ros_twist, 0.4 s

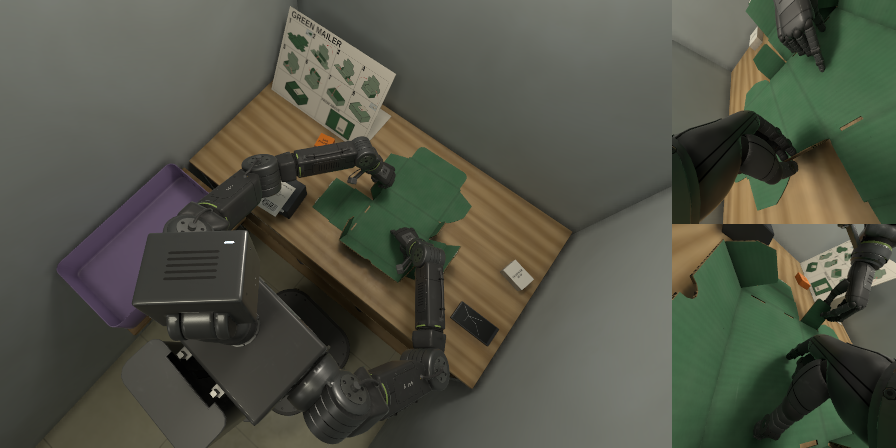R 512 -65 31, 0 1 -100, 39 92 1, 62, tips 12 -12 102, 13 88 104, 5 37 62, -9 34 56, -18 33 50. L 613 116 72, 11 20 -97, -36 92 15, 5, tips 13 -27 104, 20 -44 105, 5 -47 106, -8 -34 56, -18 -33 50. Base. Camera 131 -141 1223, 23 22 -95, 70 -72 1

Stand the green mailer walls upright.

right_twist: {linear: {x: 0.000, y: 0.000, z: 0.000}, angular: {x: 0.00, y: 0.00, z: 0.00}}
right_gripper: {position: 0.047}
right_thumb: {thumb_x: 0.000, thumb_y: 0.000, thumb_z: 0.000}
right_index: {index_x: 0.000, index_y: 0.000, index_z: 0.000}
right_middle: {middle_x: 0.000, middle_y: 0.000, middle_z: 0.000}
right_ring: {ring_x: 0.000, ring_y: 0.000, ring_z: 0.000}
right_little: {little_x: 0.000, little_y: 0.000, little_z: 0.000}
left_twist: {linear: {x: 0.000, y: 0.000, z: 0.000}, angular: {x: 0.00, y: 0.00, z: 0.00}}
left_gripper: {position: 0.000}
left_thumb: {thumb_x: 0.001, thumb_y: -0.015, thumb_z: -0.005}
left_index: {index_x: -0.002, index_y: 0.009, index_z: -0.002}
left_middle: {middle_x: -0.001, middle_y: 0.012, middle_z: -0.008}
left_ring: {ring_x: 0.000, ring_y: 0.000, ring_z: -0.009}
left_little: {little_x: 0.002, little_y: -0.001, little_z: -0.009}
cmd_vel: {linear: {x: 0.000, y: 0.000}, angular: {z: 0.000}}
